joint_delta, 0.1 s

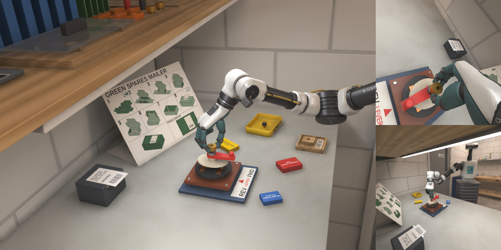R joints 23 49 95 51 -79 0, 515 -476 995, 0 1 -100, 100 8 0, 21, tips 15 30 124, 25 66 126, 6 65 125, -10 43 56, -22 41 51. Torso joints 377. Base. Camera 795 572 1620, -17 -88 -45, -97 23 -8

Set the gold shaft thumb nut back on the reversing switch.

R499418542260428755485t504517495i498488496m500492497r500500500l501499501 B500500500
